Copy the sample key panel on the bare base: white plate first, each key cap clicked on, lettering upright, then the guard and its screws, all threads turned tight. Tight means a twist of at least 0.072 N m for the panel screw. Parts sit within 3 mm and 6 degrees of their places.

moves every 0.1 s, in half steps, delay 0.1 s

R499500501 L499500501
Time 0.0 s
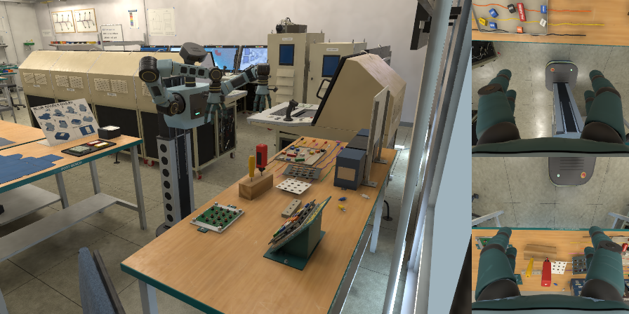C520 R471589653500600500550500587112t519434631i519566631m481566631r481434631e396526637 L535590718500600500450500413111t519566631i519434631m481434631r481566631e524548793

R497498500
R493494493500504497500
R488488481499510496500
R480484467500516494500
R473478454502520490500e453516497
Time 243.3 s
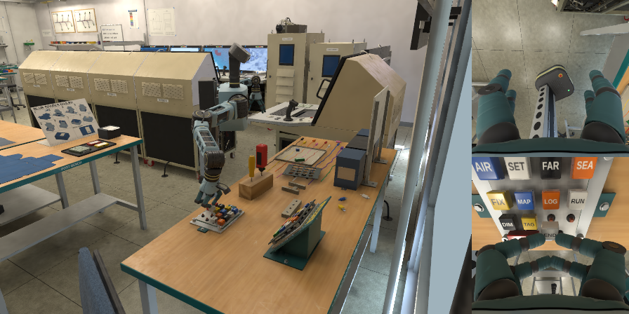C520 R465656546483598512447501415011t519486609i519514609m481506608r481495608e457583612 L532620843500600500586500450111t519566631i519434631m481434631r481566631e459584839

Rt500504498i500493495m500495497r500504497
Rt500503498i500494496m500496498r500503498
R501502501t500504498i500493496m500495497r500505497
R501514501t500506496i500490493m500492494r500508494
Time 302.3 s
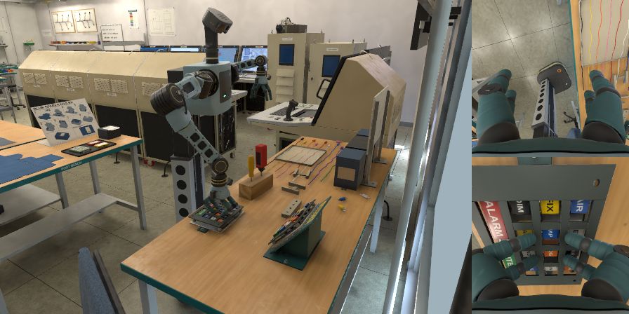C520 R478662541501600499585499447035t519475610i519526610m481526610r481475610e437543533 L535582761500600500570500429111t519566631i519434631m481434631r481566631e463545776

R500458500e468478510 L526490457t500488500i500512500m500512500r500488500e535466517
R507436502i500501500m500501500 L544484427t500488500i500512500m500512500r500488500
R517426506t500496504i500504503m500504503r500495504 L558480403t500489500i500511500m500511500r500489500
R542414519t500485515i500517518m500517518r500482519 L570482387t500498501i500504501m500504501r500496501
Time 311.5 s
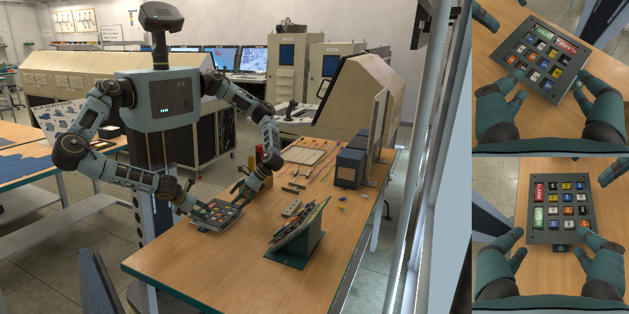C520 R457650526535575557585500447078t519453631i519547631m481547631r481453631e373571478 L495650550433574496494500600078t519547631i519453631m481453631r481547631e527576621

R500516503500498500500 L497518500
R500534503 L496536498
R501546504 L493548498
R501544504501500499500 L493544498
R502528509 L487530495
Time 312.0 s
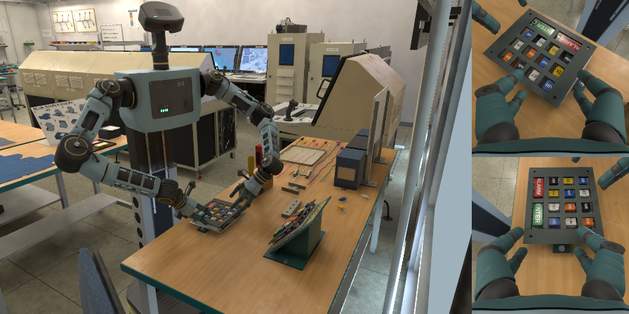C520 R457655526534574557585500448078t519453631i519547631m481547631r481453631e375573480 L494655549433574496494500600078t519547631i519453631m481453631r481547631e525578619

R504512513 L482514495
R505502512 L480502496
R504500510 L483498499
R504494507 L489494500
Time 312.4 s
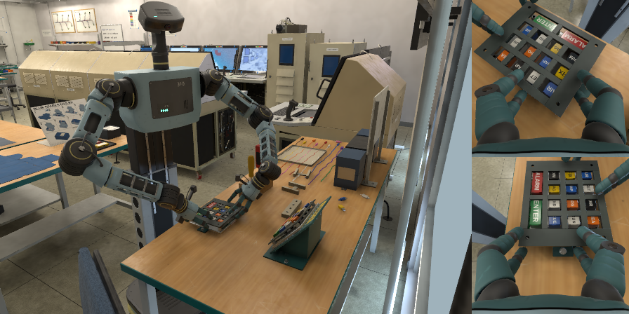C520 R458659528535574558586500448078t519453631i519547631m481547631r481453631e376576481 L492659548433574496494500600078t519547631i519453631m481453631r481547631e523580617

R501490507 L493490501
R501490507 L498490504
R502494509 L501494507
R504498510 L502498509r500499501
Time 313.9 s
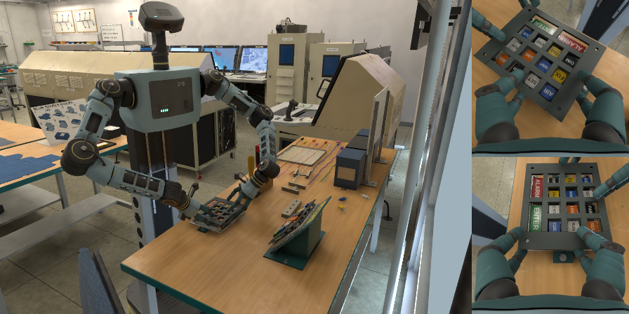C520 R459657530535574557585500448078t519453631i519547631m481547631r481453631e378576481 L491658550433574496495500600078t519547631i519453631m481453631r481548631e524580619

R499508501 L499508501
R499508501m500500499 L499508501
R499508501499500501500 L499508501
R500508503 L499508501r500497500
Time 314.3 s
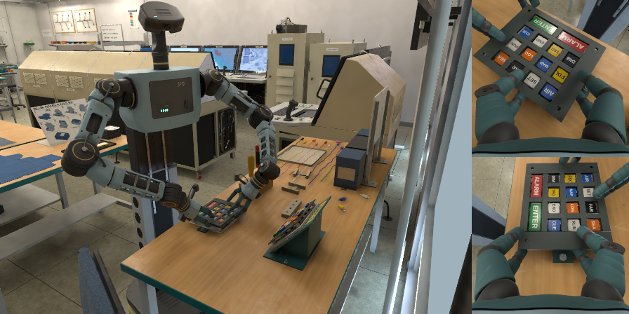C520 R459659530535574557585500448078t519453631i519547631m481547631r481453631e378577481 L492659550433574497495500600078t519547631i519453631m481453631r481547631e524580618

R500508503 L499506501
R499506501m500501500 L499506501r500497501
R497504500 L501502501
R496502498m500501501 L504500502
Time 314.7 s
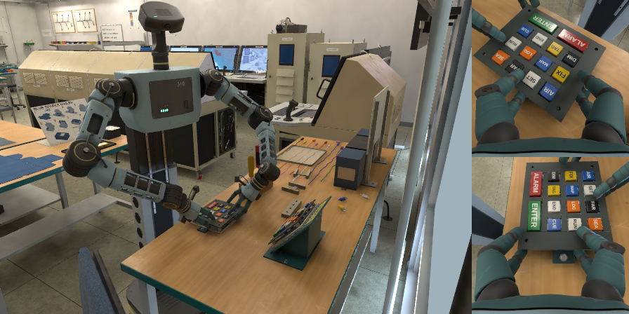C520 R460660530535574557585500448078t519453631i519547631m481547630r481453631e379577482 L492661550433574497495500600078t519547631i519453631m481453631r481547631e523581618

R496500496 L507498502
R495498494 L511500503
R492498491 L515500505r500498500
R490498490m500499500 L517498506
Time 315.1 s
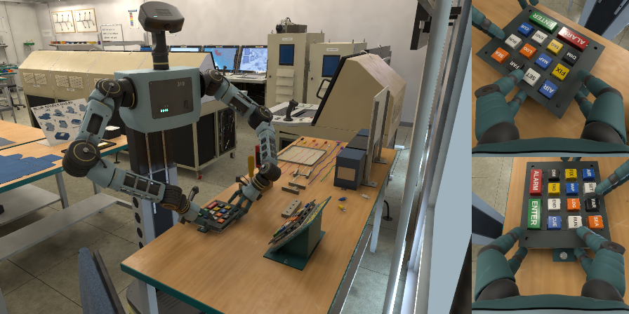C520 R459661529535574557585500448078t519453631i519547631m481548631r481453631e378577482 L493661550433574496495500600078t519547631i519453631m481453631r481546632e523581618

L513498505r500501499
Lr500502499
hold
R500500500
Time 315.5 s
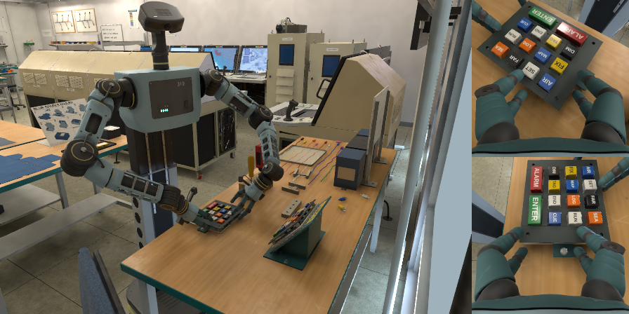C520 R458661528535574557585500448078t519453631i519547631m481547631r481453631e377577481 L495661550433574496495500600078t519547631i519453631m481453631r481546631e523580618

Lr500501500
R499496501 L499496501
R499476501 L499478501
R497454500 L500456503
R493436495499502499500 L510440505500502497500
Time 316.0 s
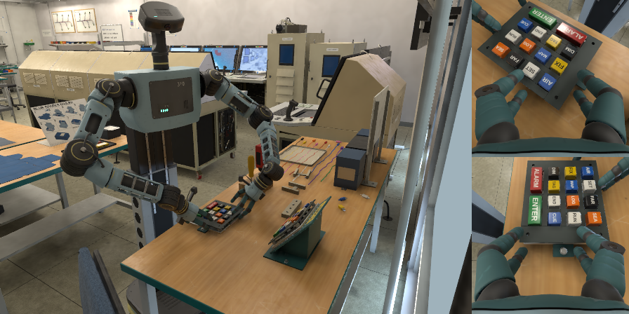C520 R458659528535574557585500448078t519453631i519547631m481547631r481453631e377576481 L496660550433574496495500600078t519547631i519453631m481453631r481547631e524580618

R484428485496506501500 L527440508500506492500t500496498i500506496m500506496r500495496
R463422458491512505500 L562454517499516479500t500489489i500515485m500515485r500486485
R443418433488520508500 L597474525500526467500t500486485i500517483m500517483r500483483
R427416415487526512500 L625490532499532457500t500486484i500513485m500513485r500486485
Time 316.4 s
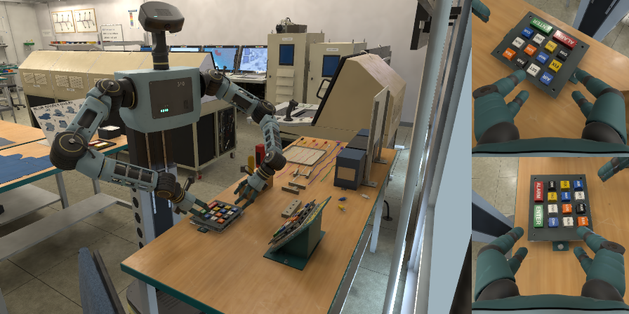C520 R455647524536576553583499445078t519453631i519547631m481547631r481453631e370568478 L501650552438578499499501600066t519542628i519460627m481460627r481541627e528574622

R420416411485530514500 L633498535496534452500t500489488i500509489m500509489r500491489
R414416410485530516500 L639506538493534452500t500491492i500508493m500508493r500492493
R411416413484530518500 L637514539491534452500t500492496i500508496m500508496r500492496
R407416417485530519500 L639524538489532453500t500490499i500509499m500509499r500490499
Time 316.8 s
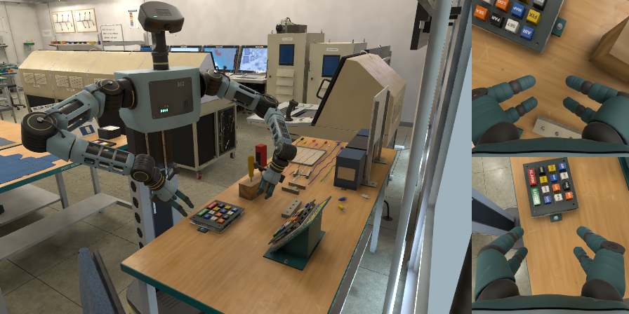C520 R442632508538584539572499431078t519453631i519547631m481547631r481453631e351554480 L525649558462592507519501598035t519526611i519475610m481475610r481526611e531568623

R404416420485530519500 L636532538486532453500t500496498i500507497m500507497r500493497
R398418425486532521500 L633538538485532454500t500496500i500504500m500504500r500496500
R392420431488532522500e423446579 L623540536483530458500t500495498i500506497m500506497r500494497
R386420439489534524500e431456588 L599536531484526465500t500491495i500512493m500512493r500488493
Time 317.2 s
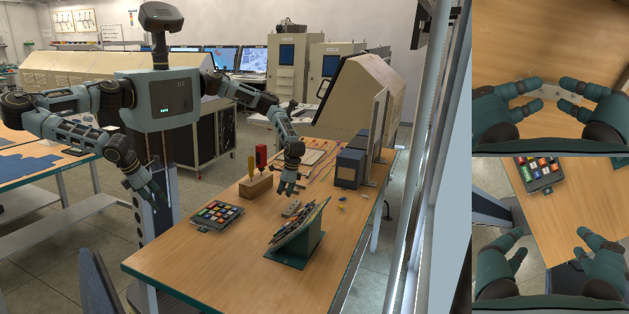C520 R425617492535591524558499418078t519453631i519547631m481547631r481453631e334540491 L550655564490599504538501592019t519518608i519483608m481483608r481517608e531566626

R383422447489534524500e437464594 L571526524487518474500t500498499i500503499m500503499r500497499
R377424456491532525500 L540516514494510484500t500503502i500496503m500496503r500504503
R374426461491532525500 L518506508498504491500
R371428469492532527500
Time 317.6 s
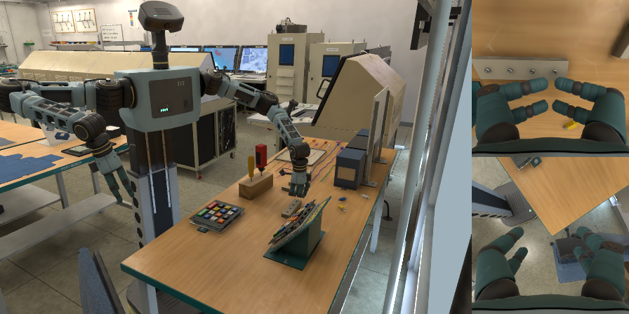C520 R404603482525596510539499408078t519453631i519547631m481547631r481453631e322532508 L565660568506600496549500587009t519514607i519488606m481488606r481512606e531566629

R366430476493534528500 Lt500501501
R365434483495532527500
R372440488496530525500
R396452493498524521500e496486558
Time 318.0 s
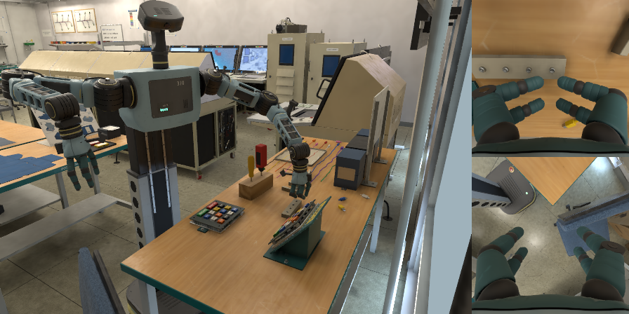C520 R380590476512599502519499402078t519453631i519547631m481547631r481453631e317527526 L566660568507600496550500587016t519516609i519484609m481484609r481516609e531566629

R424464497499518517500e499492537
R455480498501510510500
hold
hold
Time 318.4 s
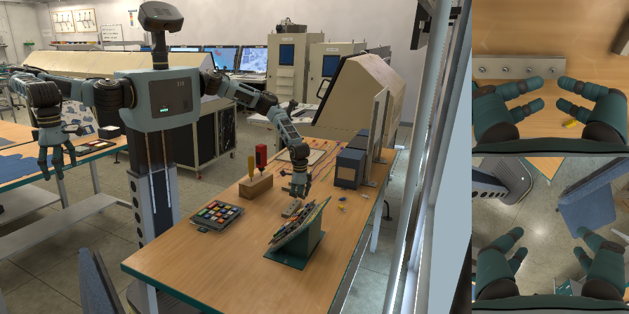C520 R365583475502600499508499400078t519453631i519547631m481547631r481453631e316525535 L566660568507600496550500587016t519516609i519484609m481484609r481516609e531566629

hold
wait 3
R498500504
hold
hold
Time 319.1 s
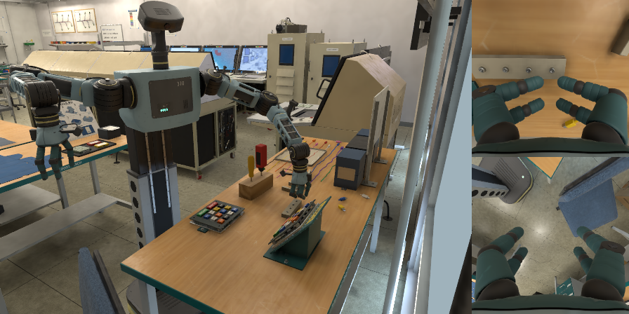C520 R364583475501600500507500400078t519453631i519547631m481547631r481453631e316525535 L566660568507600496550500587016t519516609i519484609m481484609r481516609e531566629

hold
R499498501 L500512503
L501524504
L500528506
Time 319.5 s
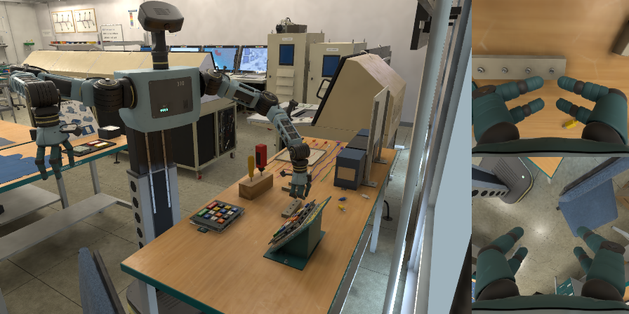C520 R364583475501600500507500400078t519453631i519547631m481547631r481453631e316525535 L566661569507600496550500587016t519516609i519484609m481484609r481516609e531566629

L500524506499500499500
L501518504
L500514503t500495500i500505500m500505500r500495500
L499510501
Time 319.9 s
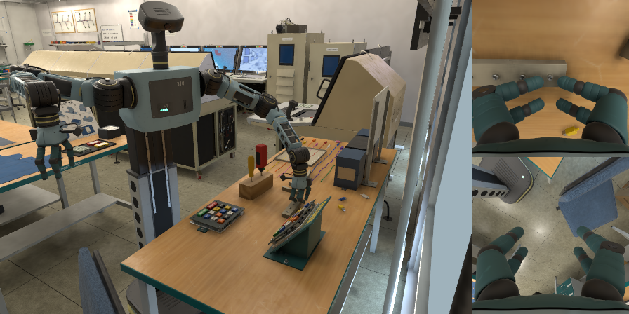C520 R364583475501600500507500400078t519453631i519547631m481547631r481453631e316525535 L566666569508600496550500587016t519516609i519484609m481484609r481516609e530569627

Lt500495500i500505500m500505500r500495500
Lt500496500i500504500m500505500r500495500
Lt500496501i500504501m500505500r500495500
Lt500496501i500504501m500505500r500495500
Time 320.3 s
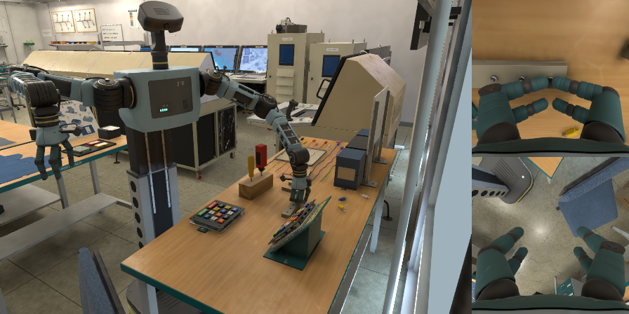C520 R364583475501600500507500400078t519453631i519547631m481547631r481453631e316525535 L566666569508600496550500587003t519509608i519490608m481490609r481510609e530569626

Lt500501501i500499501m500505500r500495500
Lt500500499i500501499m500501499r500499499
Lt500498498i500504497m500502497r500498497
hold
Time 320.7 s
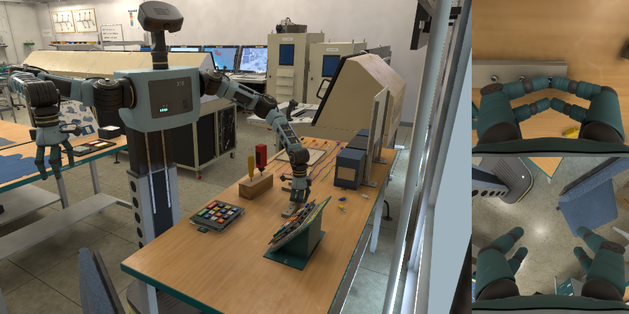C520 R364583475501600500507500400078t519453631i519547631m481547631r481453631e316525535 L566666569508600496550500587001t519508608i519491608m481493608r481507608e530569626

Lm500503498r500497498
L499496501i500502500
L499488501
L500480503
L499474501t500498499i500504498m500503498r500497498
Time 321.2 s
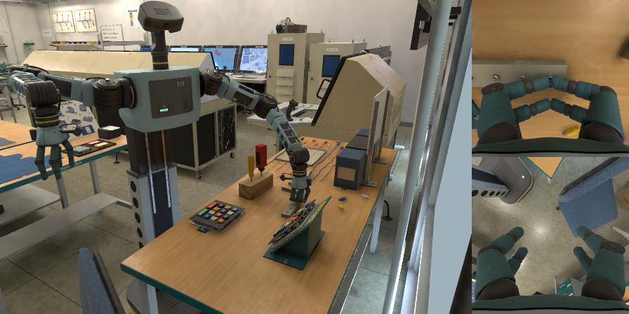C520 R364583475501600500507500400078t519453631i519547631m481547631r481453631e316525535 L566665569508600496550500587000t519508608i519492608m481494608r481506608e530569627

L496464501499502501500t500497499m500504497r500496497
L486456499499508501500i500505497r500495497
L458458493500526500500t500496498i500506496m500505497r500495496
L427468486500548500500
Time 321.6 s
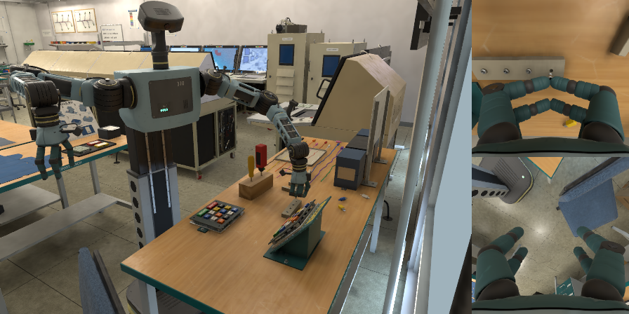C520 R364583475501600500507500400078t519453631i519547631m481547631r481453631e316525535 L564659569508600495553500585000t519507609i519492608m481494608r481506608e531566630

L400474481500566500500e505480520
L383478477501576501500r500495497
L375482477501580501500
L374488475501582501500
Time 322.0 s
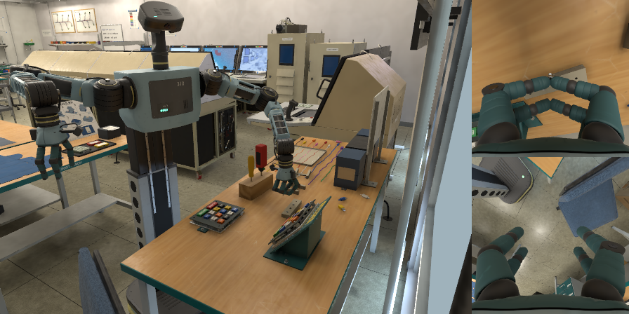C520 R364583475501600500507500400078t519453631i519547631m481547631r481453631e316525535 L546654565506600493582500557000t519507609i519492609m481494608r481506608e532562635

L374494475501582501500
L374500475500582503500
L374508475499580501500
L374514475499580501500e499518455
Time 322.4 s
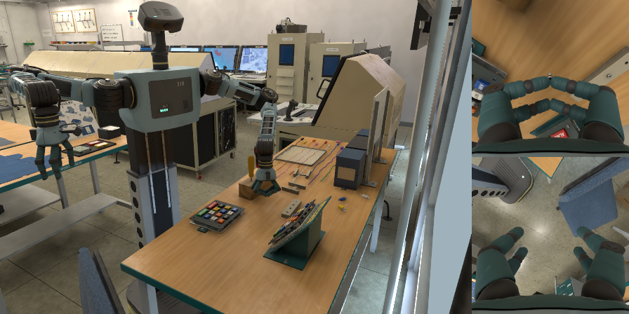C520 R364583475501600500507500400078t519453631i519547631m481547631r481453631e316525535 L524653560501600491600500509000t519507609i519492609m481494608r481506608e531563633

L376518475500580500500e496522446
L385520476500576500500e494524440
L404518482501562501500
L431514487501544501500
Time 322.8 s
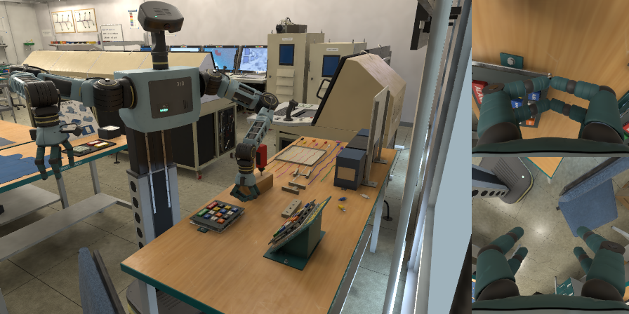C520 R364583475501600500507500400078t519453631i519547631m481547631r481453631e316525535 L500657555497600492590499457000t519507609i519492609m481494608r481506608e530569622

L461506493499524501500
L483502499499510501500
hold
L500500503
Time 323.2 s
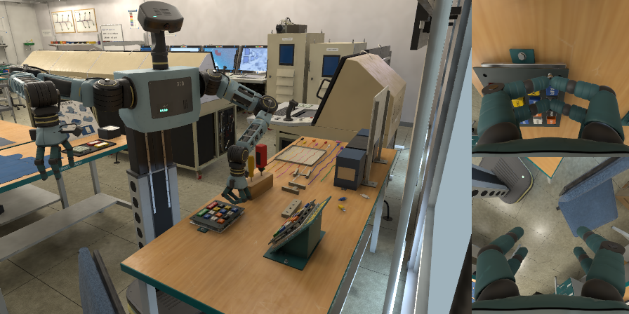C520 R364583475501600500507500400078t519453631i519547631m481547631r481453631e316525535 L495658554495600492585500447000t519507609i519492609m481494608r481506608e530570619

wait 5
L501500501
hold
hold
hold
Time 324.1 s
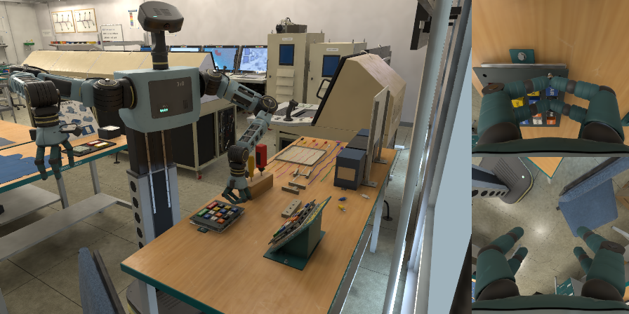C520 R364583475501600500507500400078t519453631i519547631m481547631r481453631e316525535 L495658554495600492585500448000t519507609i519492608m481494608r481506608e530570619

L507504490
L512508481
L512510478
L505508485
L502508493
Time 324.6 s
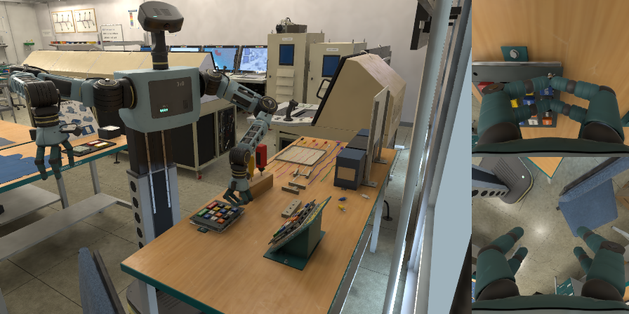C520 R364583475501600500507500400078t519453631i519547631m481547631r481453631e316525535 L497659551495600492585500448000t519507609i519492608m481494608r481506608e529571617

L499508496
L499506499
L499506499
L499504501
